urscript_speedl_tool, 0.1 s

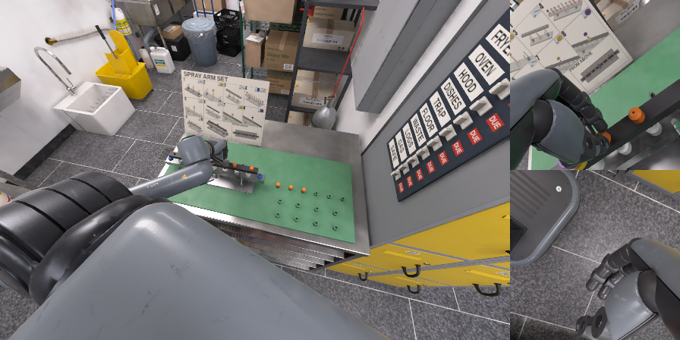R 272 918 -273, -40 62 -67, 31 78 54, 32, tips 17 23 124, 26 71 125, 6 71 124, -15 71 121. L -129 590 425, 0 100 3, -23 3 -97, 2, tips 17 -36 123, 24 -55 124, 6 -55 125, -13 -40 66. Base. Head 31 57. Camera 1619, 0 84 54, 100 0 0

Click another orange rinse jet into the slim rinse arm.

speedl(in_tool([0.000, 0.000, 0.000, 0.00, 0.00, 0.00]), a=5) # right
rq_move(172) # right
set_thumb([0.000, 0.000, 0.000]) # right
set_index([0.000, 0.000, 0.000]) # right
set_middle([0.000, 0.000, 0.000]) # right
set_ring([0.000, 0.000, 0.000]) # right
speedl(in_tool([0.001, 0.007, 0.027, 0.00, 0.00, 0.00]), a=5) # left
rq_move(255) # left
set_thumb([0.000, 0.000, 0.000]) # left
set_index([0.000, 0.000, 0.000]) # left
set_middle([0.000, 0.000, 0.000]) # left
set_ring([0.000, -0.010, -0.004]) # left
set_base([0.000, 0.000, 0.00])
set_head([0.00, 0.00])
